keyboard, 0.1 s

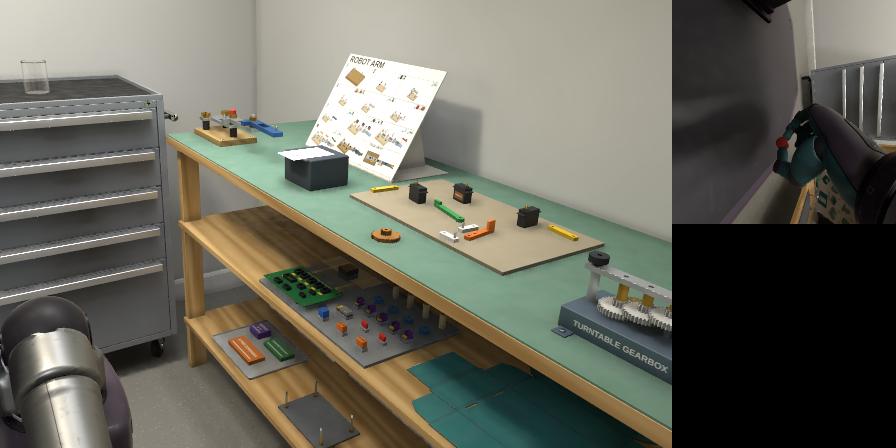R -301 1013 844, 22 83 52, -92 0 39, 5, tips 17 32 107, 18 60 108, 7 45 63, -10 43 56, -22 42 51. Base. Camera 1301, 1 36 93, 100 -4 0

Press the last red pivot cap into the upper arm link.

> x5
